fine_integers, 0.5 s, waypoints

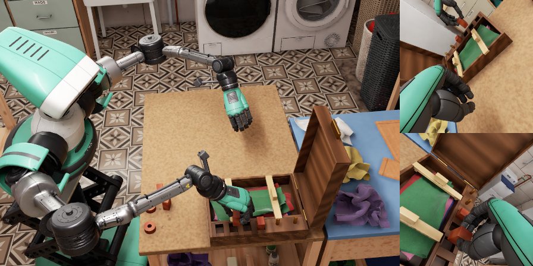R 648 -139 125, 1 0 -100, 97 25 1, 17, tips 15 31 124, 21 63 125, 4 62 126, -13 57 122, -27 59 109. L 608 213 142, 25 2 -97, -29 96 -6, 4, tips 15 -38 125, 21 -56 125, 4 -56 125, -12 -57 121, -27 -59 109. Base. Camera 716 -871 1171, -16 70 -70, 98 18 -4
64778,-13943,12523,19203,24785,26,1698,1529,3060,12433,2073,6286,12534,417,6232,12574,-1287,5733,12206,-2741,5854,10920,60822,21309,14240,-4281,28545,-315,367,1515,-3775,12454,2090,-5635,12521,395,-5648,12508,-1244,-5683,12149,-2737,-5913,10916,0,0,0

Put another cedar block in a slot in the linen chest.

67890,-13479,10963,19223,24691,93,227,1559,4606,11992,2036,5336,12240,391,5592,12362,-1288,5727,12208,-2738,5850,10922,60800,21295,14193,-4280,28557,-321,389,1524,-3744,12463,2116,-5671,12503,396,-5665,12516,-1245,-5677,12151,-2731,-5955,10915,0,-9,2
